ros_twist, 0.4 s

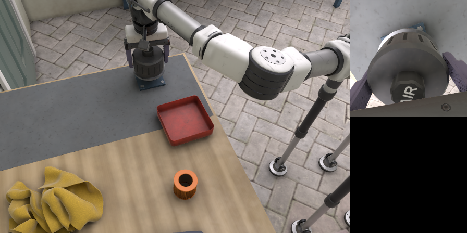R 792 -165 882, -1 0 -100, 100 7 -1, 96. Camera 835 560 1575, -11 -59 -80, -99 15 3

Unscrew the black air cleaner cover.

twist: {linear: {x: 0.001, y: 0.000, z: 0.000}, angular: {x: 0.01, y: 0.00, z: -0.04}}
gripper: {position: 0.103}
